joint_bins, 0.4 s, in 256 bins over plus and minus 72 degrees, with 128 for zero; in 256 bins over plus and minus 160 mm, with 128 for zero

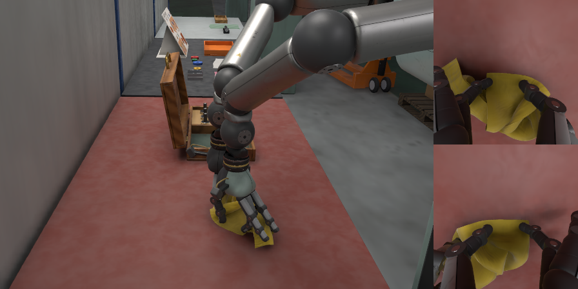R joints 87 1 -130 69 -52 10 -92, 555 -36 21, -1 -2 -100, -26 -96 2, 45, tips 0 -32 145, 23 102 129, 0 31 146, -23 103 129. L joints 84 13 -122 80 -57 -1 -59, 529 85 19, 0 1 -100, 79 -62 -1, 45, tips 0 32 145, 23 -101 131, 0 -31 147, -23 -101 131. Torso joints 845. Base. Camera 609 989 611, -4 -92 -40, -100 3 2

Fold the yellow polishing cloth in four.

127 127 128 126 128 128 127 92 128 128 128 128 128 128 128 128 128 128 128 128 127 128 128 126 129 129 127 91 128 128 128 128 128 128 128 128 128 128 128 128 128 128 128 128
